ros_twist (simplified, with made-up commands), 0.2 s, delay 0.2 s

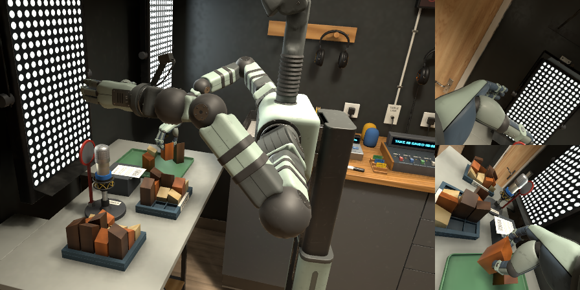R 462 -227 148, 6 6 -100, 76 65 8, 33, tips 12 16 105, 20 62 106, 5 62 105, -8 35 48. L 472 308 515, 45 -89 -9, -90 -44 -4, 81, tips 13 10 103, 18 -89 104, 3 -89 105, -11 -90 102. Base. Camera 174 1060 710, 6 -92 -38, -99 -10 7

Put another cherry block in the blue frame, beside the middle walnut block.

right_twist: {linear: {x: -0.050, y: 0.140, z: 0.043}, angular: {x: -0.02, y: -0.04, z: -0.97}}
right_gripper: {position: 0.018}
right_thumb: {thumb_x: 0.000, thumb_y: 0.000, thumb_z: 0.000}
right_index: {index_x: 0.000, index_y: 0.000, index_z: 0.000}
right_middle: {middle_x: 0.000, middle_y: 0.000, middle_z: 0.000}
right_ring: {ring_x: 0.000, ring_y: 0.000, ring_z: 0.000}
left_twist: {linear: {x: 0.001, y: 0.002, z: -0.001}, angular: {x: 0.00, y: 0.00, z: 0.00}}
left_gripper: {position: 0.081}
left_thumb: {thumb_x: 0.000, thumb_y: 0.000, thumb_z: 0.000}
left_index: {index_x: 0.000, index_y: 0.000, index_z: 0.000}
left_middle: {middle_x: 0.000, middle_y: 0.000, middle_z: 0.000}
left_ring: {ring_x: 0.000, ring_y: 0.000, ring_z: 0.000}
cmd_vel: {linear: {x: 0.000, y: 0.000}, angular: {z: 0.00}}
